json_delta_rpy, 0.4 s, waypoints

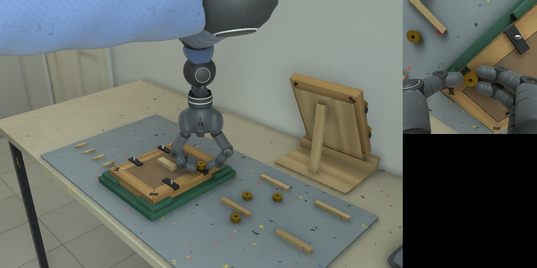R 777 -243 62, 0 0 -100, -68 73 -1, 22, tips 0 -23 159, 15 22 161, -15 22 160. Base. Camera 154 -921 614, 61 66 -44, 73 -68 -1

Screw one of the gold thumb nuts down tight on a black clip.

{"arm": {"position": {"x": 0.9, "y": 1.2, "z": 1.2}, "rotation": {"roll": 0.0, "pitch": 0.2, "yaw": 46.1}, "thumb": {"thumb_x": 0.0, "thumb_y": 0.8, "thumb_z": -0.1}, "index": {"index_x": 0.0, "index_y": 0.1, "index_z": -0.1}, "middle": {"middle_x": 0.0, "middle_y": -0.3, "middle_z": -0.1}}}
